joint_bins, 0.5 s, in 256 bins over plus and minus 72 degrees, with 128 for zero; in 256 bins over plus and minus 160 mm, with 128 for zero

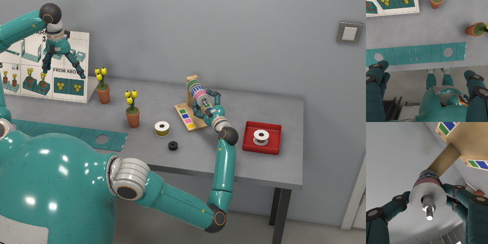R joints 32 50 19 106 -79 41 3, 601 -311 126, 77 63 0, -45 55 -71, 49, tips 0 -33 145, 12 33 146, -12 33 146. L joints 139 69 -62 101 -56 115 -16, 408 163 289, 0 0 -100, 0 -100 0, 126, tips 0 75 145, 12 -74 147, -12 -74 147. Torso joints 381. Base. Camera -768 -719 1272, 70 25 -66, 32 -95 -2

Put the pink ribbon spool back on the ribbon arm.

131 128 125 127 126 126 130 69 128 128 128 128 128 128 128 128 128 128 128 128 128 128 128 128 255 128 128 128 128 128 128 128 128 128 128 128 128 128
